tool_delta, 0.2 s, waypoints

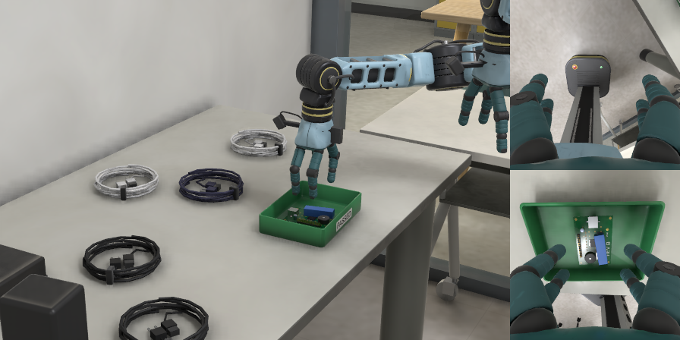R 121 658 1548, -1 100 0, 47 0 88, 70, tips 19 -43 131, 19 43 131, -19 43 131, -19 -44 131. L 389 460 1302, 0 100 0, -24 0 97, 112, tips 19 66 131, 19 -66 131, -19 -66 131, -19 66 131. Camera 743, 0 38 93, 100 -1 0

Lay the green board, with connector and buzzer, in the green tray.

R470515460500499500501t500500500i500501500m500501500r500500500 L500500500
